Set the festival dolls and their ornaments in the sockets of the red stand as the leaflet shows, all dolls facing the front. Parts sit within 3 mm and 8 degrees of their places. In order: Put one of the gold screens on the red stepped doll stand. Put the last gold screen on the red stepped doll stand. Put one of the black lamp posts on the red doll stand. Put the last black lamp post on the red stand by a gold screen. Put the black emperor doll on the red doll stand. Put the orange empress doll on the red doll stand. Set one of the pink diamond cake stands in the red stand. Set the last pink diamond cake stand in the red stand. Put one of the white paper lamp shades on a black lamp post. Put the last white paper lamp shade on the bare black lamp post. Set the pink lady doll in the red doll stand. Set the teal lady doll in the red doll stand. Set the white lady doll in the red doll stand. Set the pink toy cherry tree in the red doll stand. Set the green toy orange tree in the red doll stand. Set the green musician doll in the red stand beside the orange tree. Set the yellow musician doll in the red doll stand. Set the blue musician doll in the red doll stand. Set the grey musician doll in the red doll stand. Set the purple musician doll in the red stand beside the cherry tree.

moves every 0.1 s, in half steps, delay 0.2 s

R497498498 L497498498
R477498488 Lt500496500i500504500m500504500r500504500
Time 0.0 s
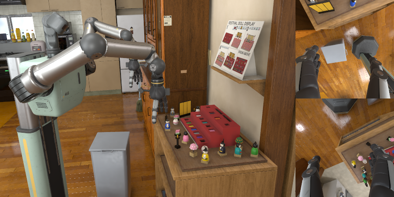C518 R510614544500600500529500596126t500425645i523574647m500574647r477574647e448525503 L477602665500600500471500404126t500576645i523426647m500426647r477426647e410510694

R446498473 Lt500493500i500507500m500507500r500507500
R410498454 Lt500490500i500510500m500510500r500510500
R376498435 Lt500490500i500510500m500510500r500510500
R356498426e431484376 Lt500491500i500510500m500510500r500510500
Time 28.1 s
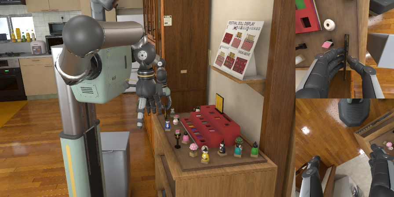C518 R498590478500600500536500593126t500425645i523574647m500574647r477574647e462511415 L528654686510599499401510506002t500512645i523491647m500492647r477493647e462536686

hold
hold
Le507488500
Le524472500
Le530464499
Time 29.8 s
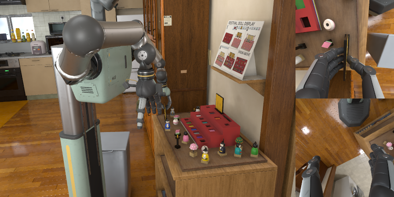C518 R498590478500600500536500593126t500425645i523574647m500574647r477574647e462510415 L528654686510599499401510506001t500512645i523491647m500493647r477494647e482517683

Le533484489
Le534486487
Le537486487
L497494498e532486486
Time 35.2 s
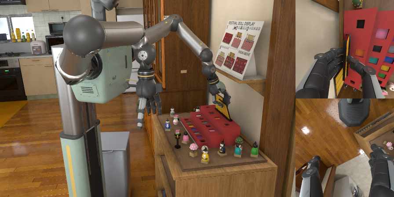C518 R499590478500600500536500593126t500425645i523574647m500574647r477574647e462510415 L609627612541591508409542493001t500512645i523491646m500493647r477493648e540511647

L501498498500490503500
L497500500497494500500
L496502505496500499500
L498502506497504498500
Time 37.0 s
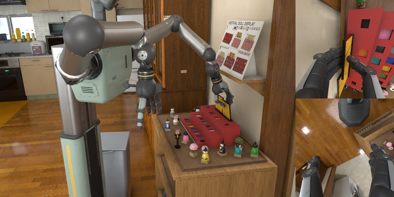C518 R498590478500600500536500593126t500425645i523574647m500574647r477574647e462510415 L613627614539592507409540490006t500514646i523490646m500491648r477491648e541512647

Lt500508499i500491500m500491499r500490499
L500496500501500496500t500504499i500494500
Lt500501500i500498501r500497500
hold
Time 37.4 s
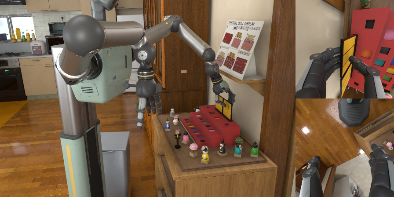C518 R498590478500600500536500593126t500425645i523574647m500574647r477574647e462510415 L615626614543590507411544491018t500520645i523483646m500484647r477484647e541512647

hold
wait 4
L496484499
L490468497499500502500
L471450496498500506500
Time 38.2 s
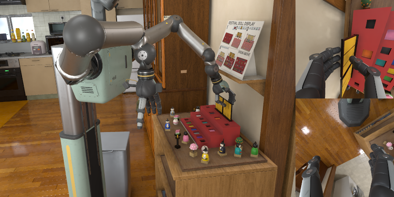C518 R498590478500600500536500593126t500425645i523574647m500574647r477574647e462510415 L615626614544589507411545491022t500521645i523481647m500481647r477481647e540512648

L449442492499500512500e472466512
L421454487498500520500e470466511
L400476485496500529500
L395500485495500534500
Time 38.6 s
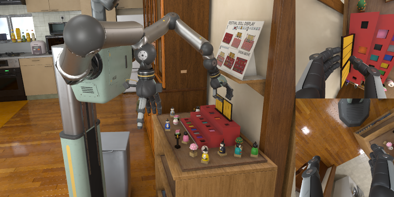C518 R498590478500600500536500593126t500425645i523574647m500574647r477574647e462510415 L609616613540591506409541490022t500521645i523481647m500481647r477481647e535507651

L395518485495500534500
L401530487495500531500
L412536488494500528500
L433540491495500524500
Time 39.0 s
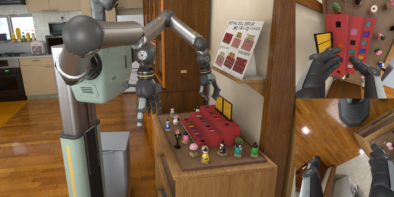C518 R498590478500600500536500593126t500425645i523574647m500574647r477574647e462510415 L589615610522598503403522490022t500521645i523481647m500481647r477481647e530505654

L453540493497500518500
L472532494
L487520498499500504500
L493508500
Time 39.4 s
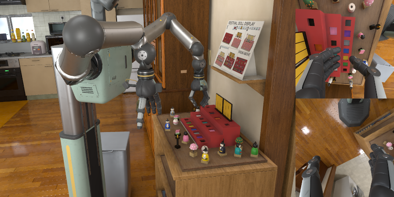C518 R498590478500600500536500593126t500425645i523574647m500574647r477574647e462510415 L571625608501600500401501489022t500521645i523481647m500481647r477481647e532509655

hold
L498498499
hold
hold
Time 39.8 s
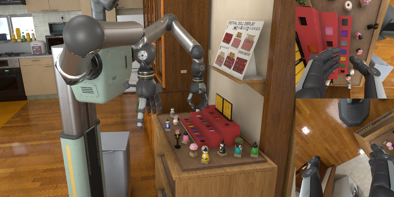C518 R498590478500600500536500593126t500425645i523574647m500574647r477574647e462510415 L569628608499600500401499489022t500521645i523481647m500481647r477481647e533510655

L499498502
L498498506501500498500
L497496510
L498496513501502498500e495494504
L497496518500504497500e491492506
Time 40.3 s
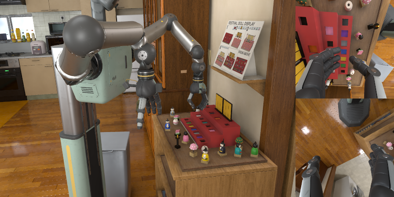C518 R498590478500600500536500593126t500425645i523574647m500574647r477574647e462510415 L570628608500600500401500489022t500521645i523481647m500481647r477481647e533510655

L496494522500504497500
L494494525501504498500
L493496530502504497500
L493496530501504496500e480500518
